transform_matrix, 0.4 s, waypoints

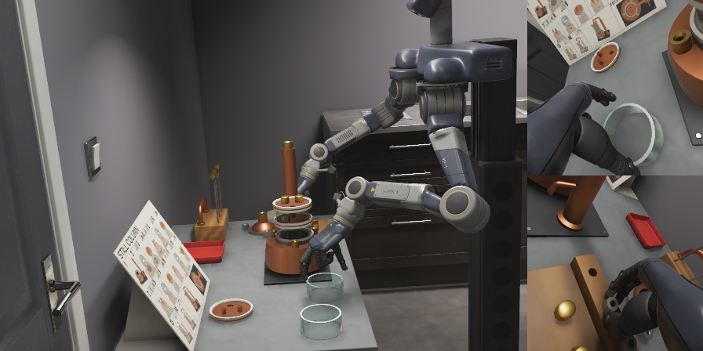R 462 -304 45, 4 3 -100, 77 63 5, 13, tips 15 32 124, 24 60 125, 6 60 125, -10 40 63, -21 39 57. L 409 234 64, 0 0 -100, -94 -33 0, 96, tips 15 12 123, 24 -105 125, 7 -106 125, -10 -40 66, -21 -39 60. Base. Camera 487 1875 753, 4 -97 -24, -100 -2 -8
right matrix: -0.635 0.771 0.041 0.462 0.772 0.634 0.033 -0.304 -0.001 0.052 -0.999 0.045; gripper: 0.013; thumb: 0.015 0.032 0.124; index: 0.024 0.060 0.125; middle: 0.006 0.060 0.125; ring: -0.010 0.040 0.063; little: -0.021 0.039 0.057
left matrix: 0.334 -0.942 0.002 0.409 -0.942 -0.334 0.004 0.234 -0.003 -0.003 -1.000 0.064; gripper: 0.096; thumb: 0.015 0.012 0.123; index: 0.024 -0.105 0.125; middle: 0.007 -0.106 0.125; ring: -0.010 -0.040 0.066; little: -0.021 -0.039 0.060
base: 0.000 0.000 0.000

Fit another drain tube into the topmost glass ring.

right matrix: -0.635 0.771 0.040 0.461 0.772 0.634 0.033 -0.303 0.000 0.052 -0.999 0.077; gripper: 0.000; thumb: 0.017 0.048 0.119; index: 0.023 0.052 0.123; middle: 0.005 0.053 0.122; ring: -0.010 0.040 0.059; little: -0.020 0.040 0.055
left index: 0.024 -0.106 0.124; middle: 0.006 -0.106 0.125; ring: -0.010 -0.041 0.065
